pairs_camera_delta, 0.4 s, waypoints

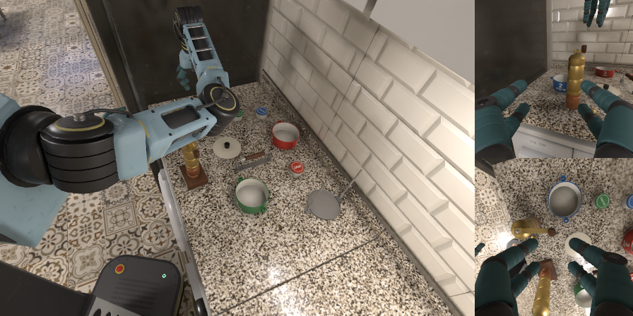R -147 -262 866, -8 52 85, 98 -10 15, 40, tips 19 -28 131, 19 28 131, -19 28 131, -19 -28 131. L -410 -146 938, 77 -48 42, 63 63 -44, 69, tips 19 43 131, 19 -43 131, -19 -43 131, -19 43 131. Base. Camera 813, 5 -61 -79

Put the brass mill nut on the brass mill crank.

R: position x=+1 y=+0 z=+0 grip=+1 thumb thumb_x=+0 thumb_y=+0 thumb_z=+0 index index_x=+0 index_y=+0 index_z=+0 middle middle_x=+0 middle_y=+0 middle_z=+0 ring ring_x=+0 ring_y=+0 ring_z=+0 | L: position x=+1 y=+0 z=+0 rotation rx=-0.1 ry=-0.1 rz=+0.0 grip=+1 thumb thumb_x=+0 thumb_y=+0 thumb_z=+0 index index_x=+0 index_y=-1 index_z=+0 middle middle_x=+0 middle_y=-1 middle_z=+0 ring ring_x=+0 ring_y=+0 ring_z=+0 | base forward=+1 left=+2 turn_left=-0.3
